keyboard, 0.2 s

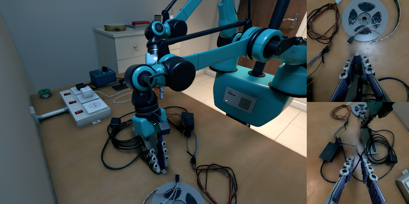R 19 312 557, 5 82 -57, -100 2 -6, 21. L 23 403 309, 21 95 -25, -76 0 -65, 16. Camera 429, 1 53 85, 100 -1 0

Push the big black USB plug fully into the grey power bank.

L> f1 w1 i6 j5 x2
